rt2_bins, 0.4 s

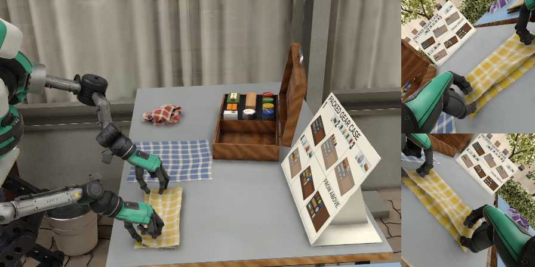R 505 -264 841, 14 3 -99, 97 21 15, 26, tips 15 26 124, 23 67 125, 6 68 125, -10 40 66, -22 39 60. L 521 -43 841, 13 -2 -99, -97 18 -13, 27, tips 15 -26 125, 24 -68 125, 6 -68 125, -10 -40 66, -22 -39 60. Base. Camera 621 -1340 1702, 4 89 -46, 100 -6 -3

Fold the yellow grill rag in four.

0 129 128 127 124 146 126 185 128 128 128 128 128 128 128 128 128 128 128 128 128 128 128 129 128 127 131 148 128 184 128 128 128 128 128 128 128 128 128 128 128 128 128 128 128 128 128 128
